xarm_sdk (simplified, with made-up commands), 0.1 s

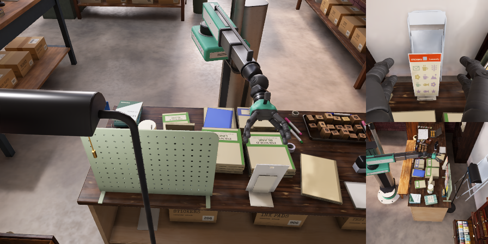R 156 990 229, 26 93 -27, 96 -26 0, 119, tips 18 -67 147, 18 67 147, -18 68 146, -18 -67 147. Camera 580 1567 888, -16 -73 -67, -98 22 0
arm.set_servo_cartesian([156.5, 989.9, 229.0, 179.8, -74.6, 74.9])
arm.set_gripper_position(799)
arm.move_thumb(18.4, -67.4, 146.8)
arm.move_index(18.4, 67.2, 146.8)
arm.move_middle(-18.4, 67.5, 146.4)
arm.move_ring(-18.4, -67.5, 146.6)

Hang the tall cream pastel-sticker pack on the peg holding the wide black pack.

arm.set_servo_cartesian([154.6, 1011.0, 228.0, 180.3, -74.6, 74.5])
arm.set_gripper_position(798)
arm.move_thumb(18.4, -67.3, 146.9)
arm.move_index(18.4, 67.1, 146.8)
arm.move_middle(-18.4, 67.6, 146.5)
arm.move_ring(-18.4, -67.4, 146.7)
